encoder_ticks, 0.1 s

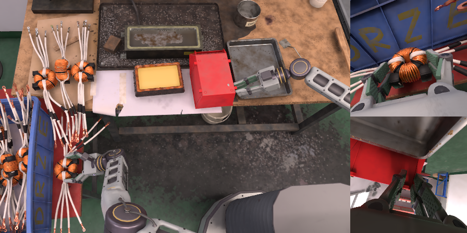R joints 69 14 -81 57 129 -53 104, 667 137 241, -7 86 -50, -100 -7 1, 21. L joints 66 70 -121 68 27 -67 139, 406 855 55, -2 91 -41, 100 2 -1, 88. Torso joints 141. Camera 195 499 1179, 36 -8 -93, -6 -100 6
2838,2206,1128,2695,3520,1440,3234,21,2793,2847,675,2822,2350,1281,3631,88,141

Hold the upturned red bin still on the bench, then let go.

2837,2204,1127,2693,3519,1441,3234,9,2795,2848,675,2825,2347,1276,3632,66,141
